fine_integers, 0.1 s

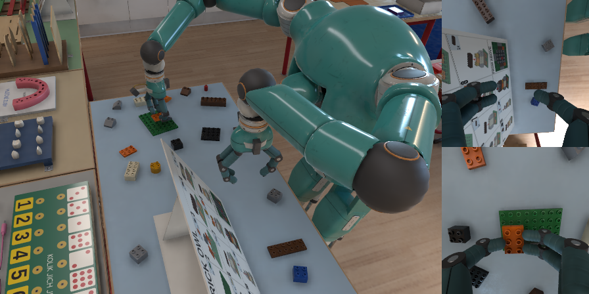R 472 -330 51, 0 1 -100, 24 -97 -1, 24, tips 0 -23 130, 12 18 131, -12 18 131. L 353 161 201, 0 0 -100, -99 13 0, 56, tips 0 37 134, 12 -36 136, -12 -36 136. Base. Camera 619 707 804, -26 -71 -65, -95 32 3
47174,-33011,5065,-31108,-3708,-18,2413,0,-2325,12995,1151,1799,13080,-1152,1797,13083,35257,16146,20146,20745,-23546,12,5609,0,3716,13447,1152,-3603,13580,-1152,-3604,13580,0,0,0

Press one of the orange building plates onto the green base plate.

47309,-33026,4565,-31033,-3698,49,934,0,-2019,12812,1151,1486,12953,-1151,1484,12965,35224,16147,20172,20748,-23549,19,5636,0,3718,13420,1151,-3578,13629,-1151,-3579,13629,0,0,0
